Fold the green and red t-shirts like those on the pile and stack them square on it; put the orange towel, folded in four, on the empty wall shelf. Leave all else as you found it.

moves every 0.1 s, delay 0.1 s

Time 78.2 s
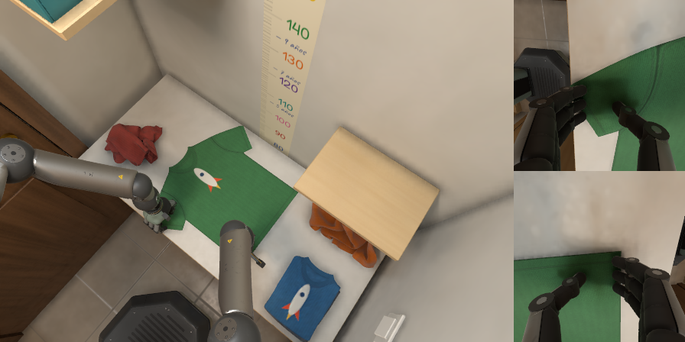C569 R495790284498600498439497421038t500471645i523527646m500527646r477527646e495670227 L425790314498600497561503579038t500528645i523473647m500473647r477473647e371666315

hold
R499503498 L500503499
R499505498 L500505499
Rt500498501 Lr500499500
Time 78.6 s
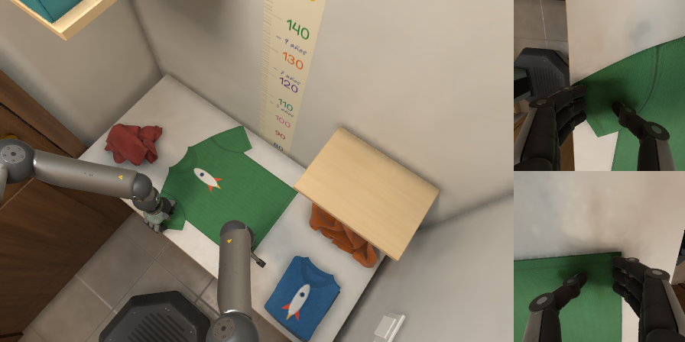C569 R495790284499600498438498421036t500473644i523527646m500527646r477527646e495670227 L425790314498600498561503579037t500528644i523473647m500473647r477473647e372667315

R499505497499500501500 L499504498t500502501
Rt500497501
Rt500497502 Lt500502501
Rt500496502
Rt500500501i500498500m500498500r500498500 Lt500499501i500502500m500502500r500502500
Rt500504500i500497500m500497500r500497500 Lt500495499i500503499m500503499
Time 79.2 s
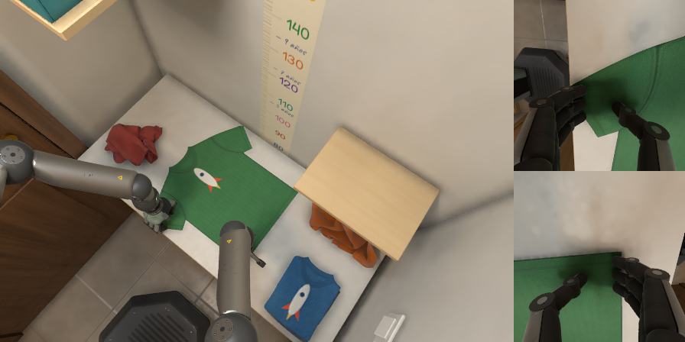C569 R495790284499600499438498421036t500473644i523527646m500527646r477527646e494670227 L425790314499600498561502579037t500528644i523473647m500473647r477473646e372667315

Rt500512497i500493499m500493499r500493499 Lt500487497i500507499m500507499r500507499
Rt500518495i500490498m500490498r500490498 Lt500481494i500510498m500510498r500510498
R498504496t500521493i500488497m500488497r500489497 Lt500478492i500512497m500512497r500512497
Rt500515495r500491498 Lt500482493i500511497m500511497r500511497
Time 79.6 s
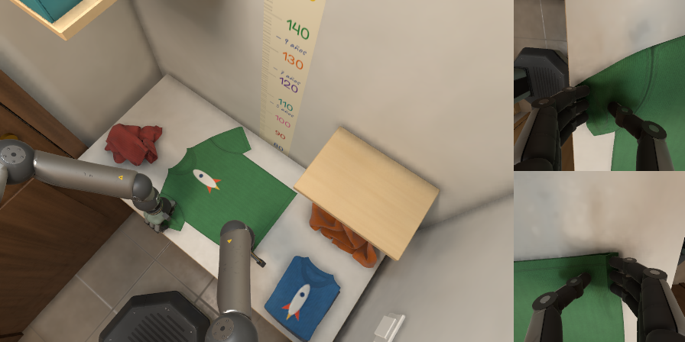C569 R495790284498600498438498421021t500482642i523521645m500521646r477521646e494671227 L425790314498600498561503579022t500518642i523479645m500479645r477479645e372667315

Rt500505499i500495500m500495500 Lt500493498i500506499m500506499r500506499
Rt500498502i500499501m500499501r500498501 Lt500502503i500502501m500502501r500502501
Rt500495503r500500501 Lt500505504i500499502m500500502r500499502
Rt500493504i500502502m500502502r500503502 Lt500508504i500497502m500498502r500497502
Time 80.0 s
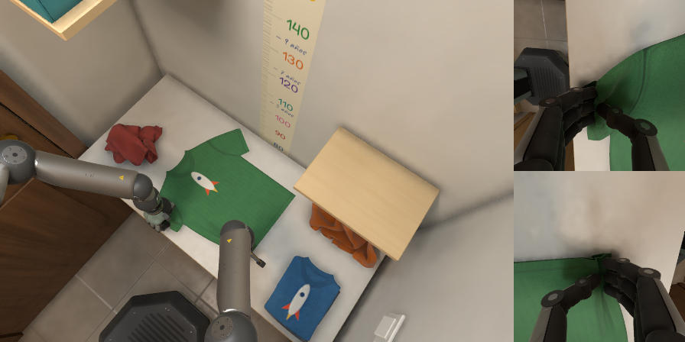C569 R495791284498600497438497421003t500493639i523513644m500514644r477513644e494671227 L425791313498600497561503579001t500506638i523488643m500487644r477488643e372667315

Rt500489504i500505502m500504502r500505502 Lt500511504i500494502m500494502r500494502
Rt500488504i500506502m500506502r500506502 Lt500513504i500493502m500493502r500492502
R499502498t500488504i500506502m500506502r500506502 Lt500512503i500492502m500493502r500492502
Rt500489504i500506502m500506502r500506502 Lt500511503i500493502m500493502r500493502
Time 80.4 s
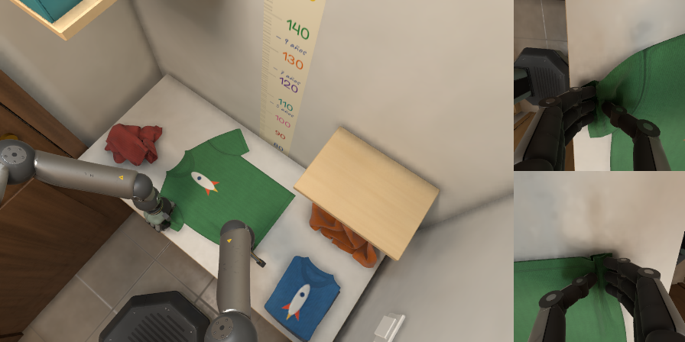C569 R495790284498600498438497421011t500487642i523516645m500516645r477516646e494671227 L425790314498600497561503579011t500514642i523485645m500485645r477485645e372667315

Rt500494503i500503501m500502501r500502501 L499502499t500505503i500498502m500498502r500499502
Rt500500501i500499500m500499500r500498500 Lt500498500i500501500m500501500r500501500
Rt500505499i500496499m500496499r500495499 Lt500489496i500506498m500506498r500506498
Rt500507498i500495499m500495498r500494498 Lt500481492i500510496m500511496r500510496
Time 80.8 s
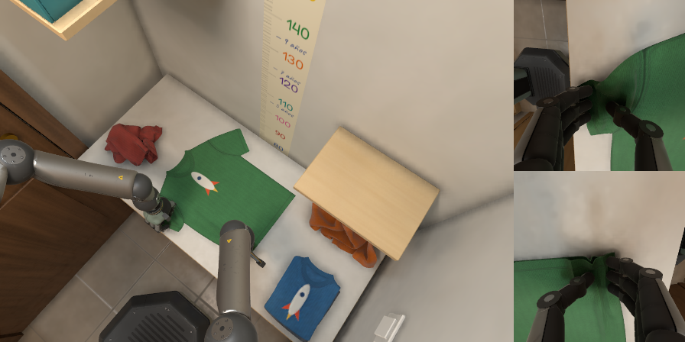C569 R495790284498600498438497421017t500484643i523519646m500518646r477518647e494671227 L425790314498600498561503579019t500518644i523481646m500481647r477481646e372667315

Rt500510497i500494499m500493498r500493498 Lt500479490i500512496m500512496r500512496
Rt500513494i500492497m500491497r500492497 Lt500482492i500511497m500511497r500510497
Rt500512495i500492498r500493498 Lt500488494r500507498
Rt500514493i500491497m500491497r500491497 Lt500487494i500505499m500511497r500505499
